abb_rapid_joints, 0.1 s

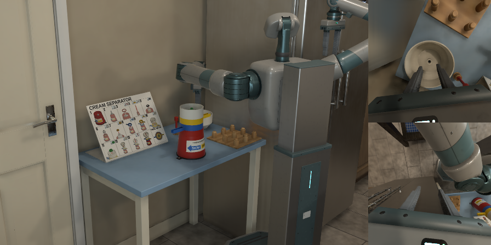R joints 51 135 2 131 154 -108 31, 132 -397 508, 0 0 -100, 0 100 0, 60. L joints 89 4 -98 53 -86 84 -81, 744 8 109, -1 1 -100, -76 64 1, 46. Torso joints 675. Base. Camera -1440 1388 883, 82 -48 -32, -51 -86 0
T_ROB_R: MoveAbsJ [51.2,134.8,2.3,131.1,154.4,-108.1,31.0], vmax, fine, tool0;
T_ROB_R: g_MoveTo 59.7;
T_ROB_L: MoveAbsJ [88.8,4.1,-97.6,53.3,-86.5,83.9,-81.1], vmax, fine, tool0;
T_ROB_L: g_MoveTo 46.0;
Set_torso [675.3];
Set_base [0.0,0.0,0.0];

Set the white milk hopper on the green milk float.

T_ROB_L: MoveAbsJ [88.5,4.1,-97.7,53.2,-86.7,83.5,-81.1], vmax, fine, tool0;
Set_base [0.0,-0.1,0.0];
